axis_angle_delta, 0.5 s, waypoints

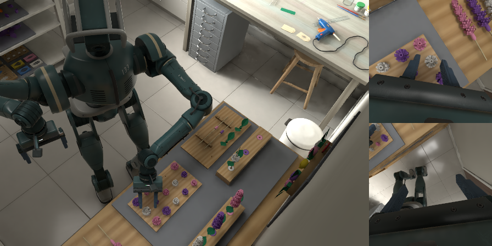R 313 -314 385, 0 0 -100, 0 -100 0, 110. L 532 -58 90, 47 -25 -85, -47 -88 0, 46. Base. Camera 980 -279 1369, -46 35 -82, 51 85 8

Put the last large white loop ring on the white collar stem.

right position: 0.0 0.0 0.0
left position: 0.2 -0.9 -0.6; rotation: -0.89 -0.46 0.00 0.5
base: 0.0 0.0 0.0
